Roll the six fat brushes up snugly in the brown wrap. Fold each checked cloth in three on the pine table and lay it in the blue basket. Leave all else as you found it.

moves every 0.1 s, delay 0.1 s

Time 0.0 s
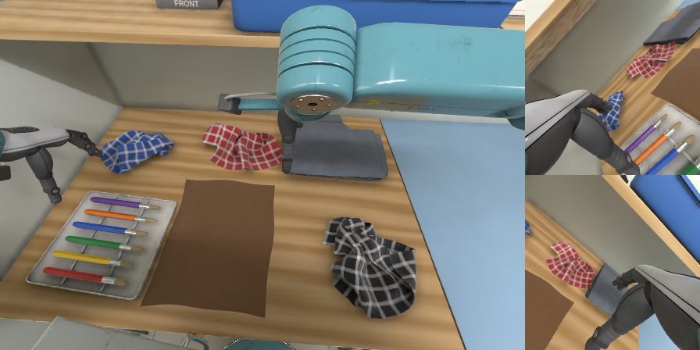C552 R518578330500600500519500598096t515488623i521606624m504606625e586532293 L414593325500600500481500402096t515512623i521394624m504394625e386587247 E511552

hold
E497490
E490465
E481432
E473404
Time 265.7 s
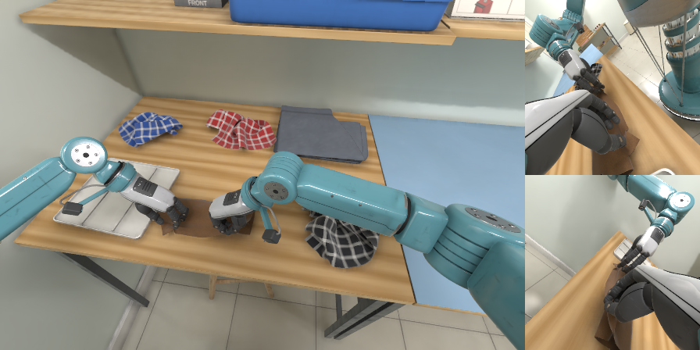C549 R487626319500600500402500522000t515546621i521554624m504556624e577579287 L449628325500600500400500508035t515478625i522428626m504427626e389582270 E509549

hold
Lt500502500m500499500
hold
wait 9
L500503500
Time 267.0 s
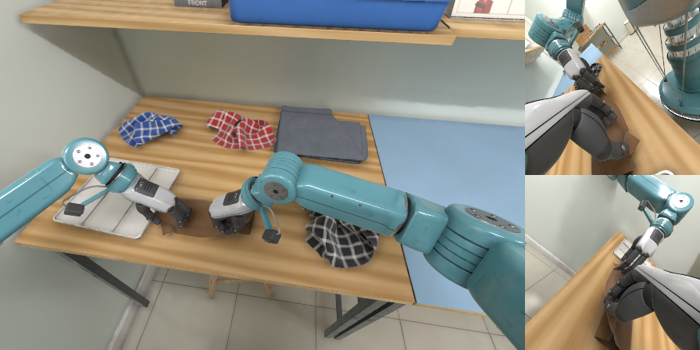C549 R487626319500600500402500522000t515546621i521554624m504556624e577579287 L449628325500600500400500508044t515483624i521424625m504424625e389582270 E509549

L500506500
L501510499
L502513499500500499500
L501512499
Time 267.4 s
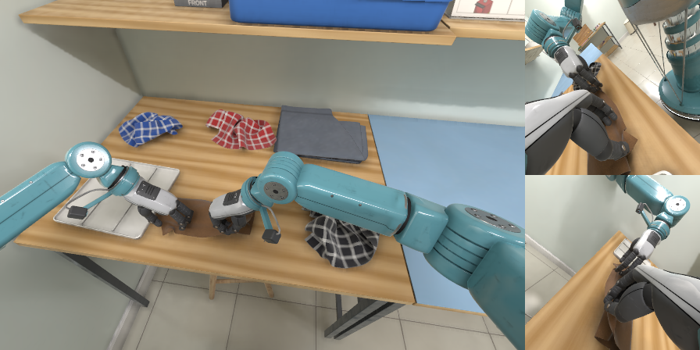C549 R487626319500600500402500522000t515546621i521554624m504556624e577579287 L449632325501600500400501508044t515483624i521424625m504424625e390584269 E509549

L501508500
hold
hold
hold
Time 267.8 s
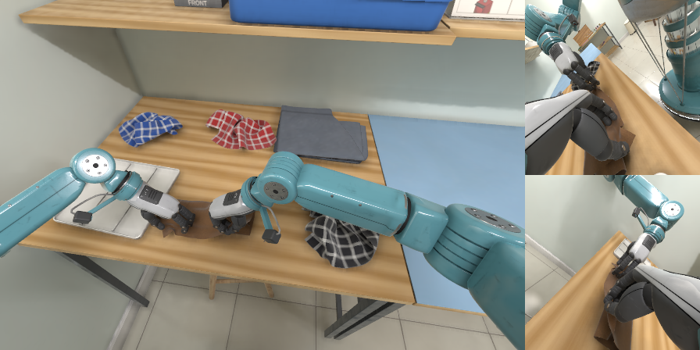C549 R487626319500600500402500522000t515546621i521554624m504556624e577579287 L449634325501600500400501508044t515483624i521424625m504424625e390584269 E509549

Lm500499501
hold
hold
Lm501500500
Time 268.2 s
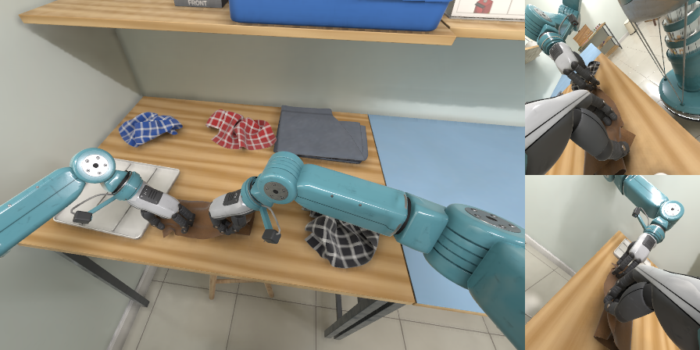C549 R487626319500600500402500522000t515546621i521554624m504556624e577579287 L449634325501600500400501508044t515483624i521424625m504423626e390584269 E509549

hold
hold
hold
Lm499500500
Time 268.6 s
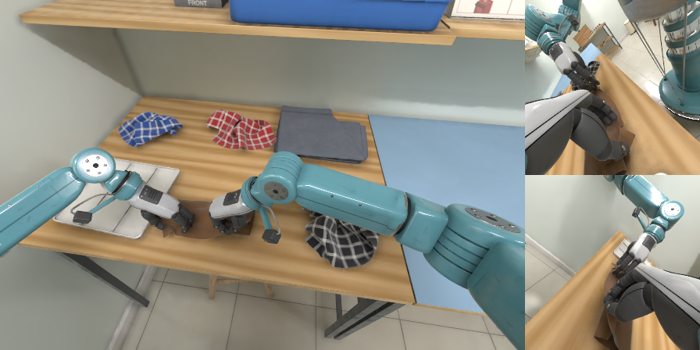C549 R487626319500600500402500522000t515546621i521554624m504556624e577579287 L449634325501600500400501508044t515483624i521424625m505424626e390584269 E509549

L500501500
L501502500
L502503501
L503504501
L503503501
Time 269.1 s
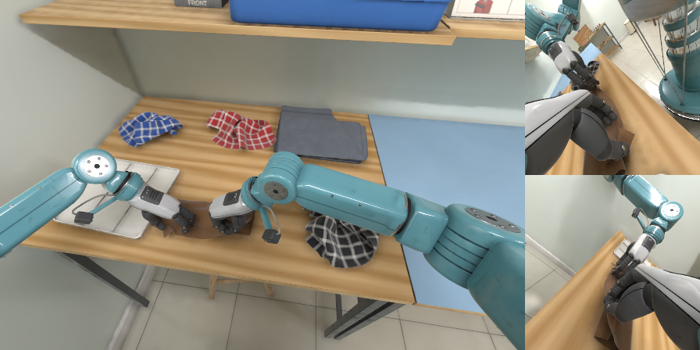C549 R487626319500600500402500522000t515546621i521554624m504556624e577579287 L450635325501600500400501508044t515483624i521424625m504424625e391585269 E509549

L501503500m500499500
L500503500m500498500
hold
L500503500m500497501
hold
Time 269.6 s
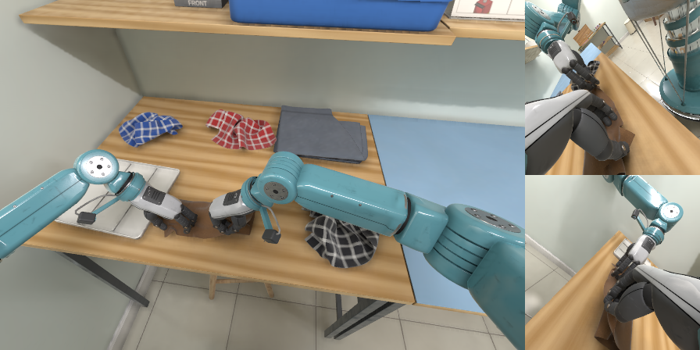C549 R487626319500600500402500522000t515546621i521554624m504556624e577579287 L451635325501600500400501508044t515483624i521424625m504424625e391585269 E509549

Lm500497501
hold
Lm500497501
hold
Lm500497501
Lt500498500i500501500m500499501
L501504500t500491499i500505500m500502500
L501503500t501484497i500510498m500505499
L501503500t501481496i500512498m500506499
L501503500t501485497i500510498m500506499
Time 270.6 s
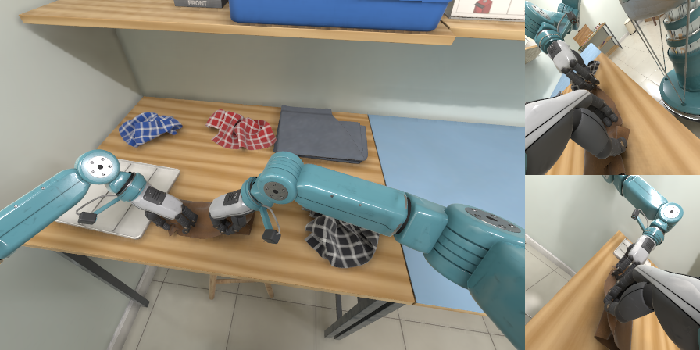C549 R487626319500600500402500522000t515546621i521554624m504556624e577579287 L451635325501600500400501508024t516469622i521432624m504429624e391585269 E509549

Lt501491498i500507499m500505500
L500502500t500494499i500506499m500505500
L501503500m500505500
Lt500496500i500504500m500505500
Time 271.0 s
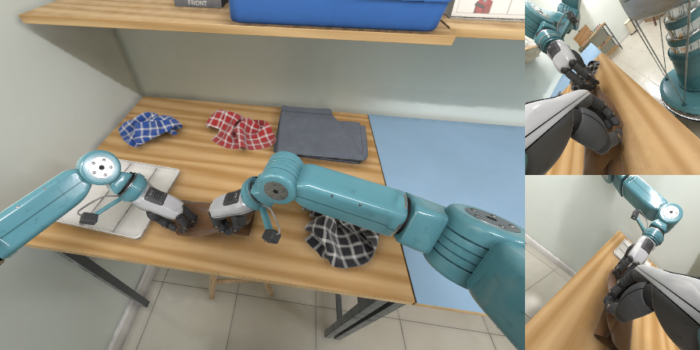C549 R487626319500600500402500522000t515546621i521554624m504556624e577579287 L452635325501600500400501508006t516459620i521441622m504435623e392586270 E509549

L500503500t500498500i500502500
L500503500t500497500i500503500m500504501
L500503500t500499500
L500503500t500496499i500504499m500504500
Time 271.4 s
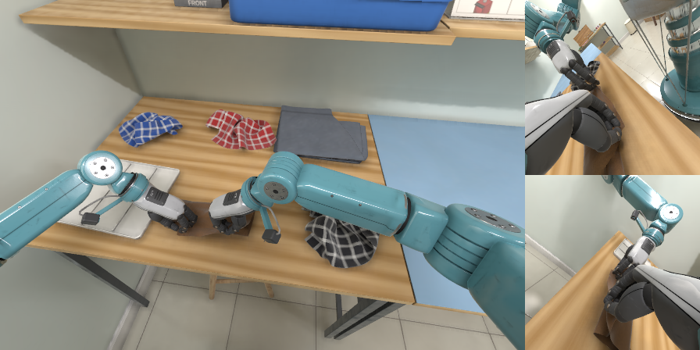C549 R487626319500600500402500522000t515546621i521554624m504556624e577579287 L452635325501600500400501508002t516458621i521443623m504439623e392586270 E509549

L500504500
L500503499t501494498i500504499m500503500
L500503499i499505499m500503500
Lt501493498
L501504500i499506499m500503500
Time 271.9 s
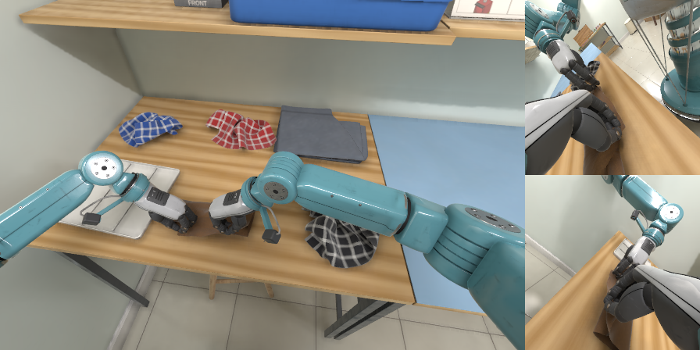C549 R487626319500600500402500522000t515546621i521554624m504556624e577579287 L453635325501600500400501508000t516458621i521444623m504442623e392586270 E509549

L501504500t501492498
L501503500t501491497i500506498m500502500
L501504500i500507498m500502500
L502504499t501490496m500502499
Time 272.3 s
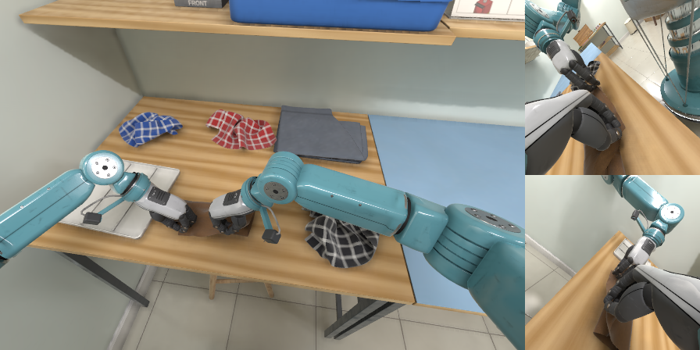C549 R487626319500600500402500522000t515546621i521554624m504556624e577579287 L453635325501600500400501508000t516458622i521445623m504444623e393586270 E509549

L501503499
Lm500502499
hold
Lt501489496m500501500
Li500507497m500501500
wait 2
R500499501 L499501499t502488496i499508497m500502500
R500497502 L498499500t502487495i499509497
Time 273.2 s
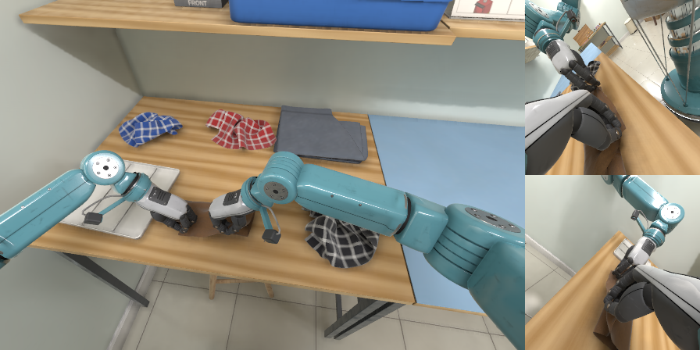C549 R487626319500600500402500522000t515546621i521554624m504556624e577579287 L454635325501600500400501508000t515457622i521445624m504446623e392586270 E509549

R499494504 L497494500500500501500
R499492505 L495490501t502487495i499511496m500503499
R500491506500501500500 L494487503
R500491507500502500500 L495485504500499500500
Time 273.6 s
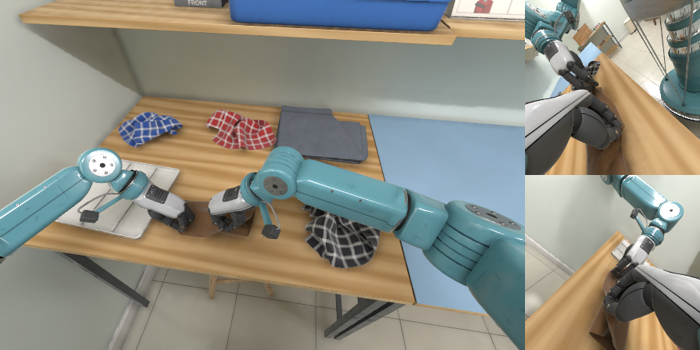C549 R487623321500600500403500523000t515546621i521554624m504556624e576577288 L452631325500600500400500508000t514455622i521446624m504446624e391584270 E509549

R500491508500502500500 L495484505t503487495i499511496m500504499
R500491508 L495485505500499500500
R501491509500502500500 L495486506500498500500
R501491509 L496486507t503486494i499511495m501505498
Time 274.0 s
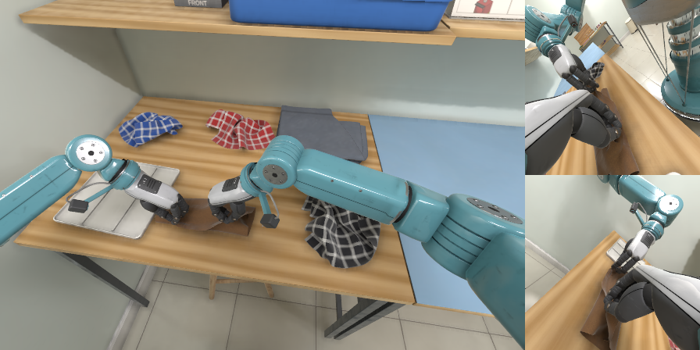C549 R487619324500600500403501525000t515546621i521554624m504556624e575575289 L449625327500600500400500506000t514455622i522447624m504446624e390582272 E509549

R501492509501502500500 L497486509500499500500
R501493510 L498487510500498500500
R501493510500501500500 L499488511500498500500
R501493510500502500500 L499489512500498500500
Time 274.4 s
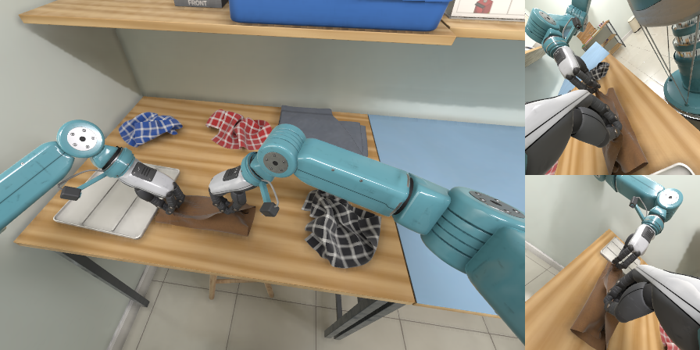C549 R488616328500600500404500527000t515546621i521554624m504556624e574573291 L448619332500600500400500503000t513454621i522449623m504446624e391580275 E509549

R501493510 L500489513500498500500
R501493510500502500500 L500490513500498500500
R502494511 L501491514500498500500
R502495511500501500500 L502492514500498500500
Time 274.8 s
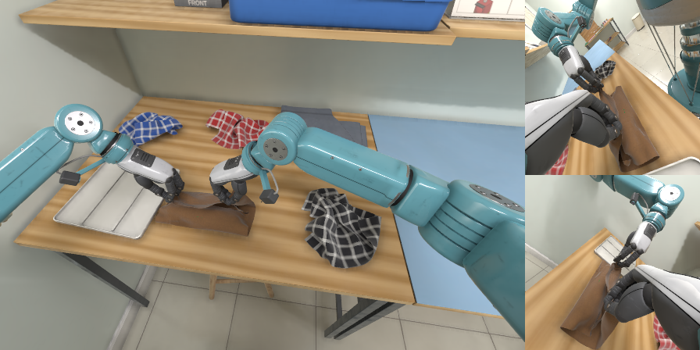C549 R488613332500600500405500530000t515546621i521554624m504556624e573570292 L448615337500600500400500501000t513453621i522449623m504446624e393580279 E509549

R501495510500501500500 L502493513500498500500
R501495509 L501494512
R501497507500501500500 L501495509500499500500
R501498504 L501497506
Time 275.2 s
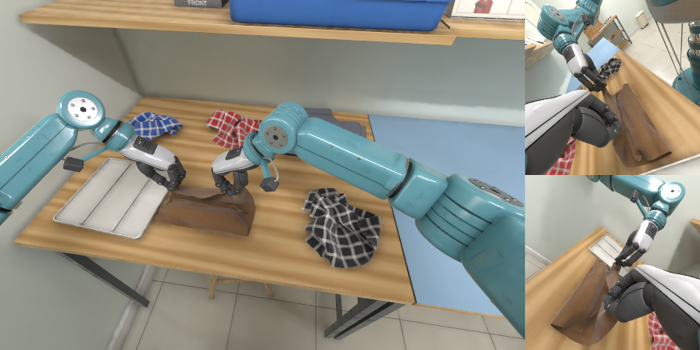C549 R489611336500600500405500531000t515546621i521554624m504556624e572569292 L449612342500600500400500499000t513453621i522449623m504446624e396579283 E509549

L501499503501499501500
hold
hold
hold
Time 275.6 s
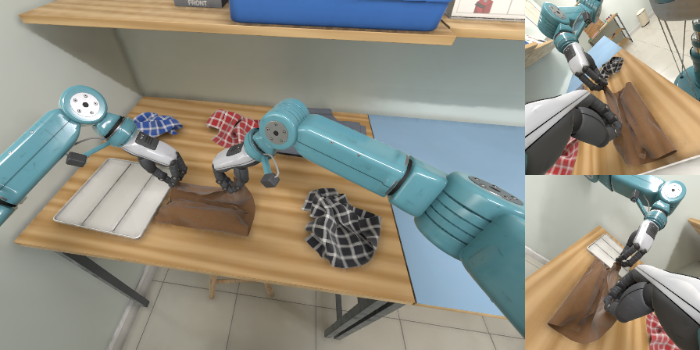C549 R489611337500600500405500531000t515546621i521554624m504556624e572569292 L449612343499600500400499498000t513453621i522449623m504446624e396579284 E509549

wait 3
R502500498500501500500 L502500498 B502500502
R504500496 L504500497500501499500 B504501504
R507501494500501500500 L506500496 B506501507
R508501492500502500500 L508500495499502500500 B509501509
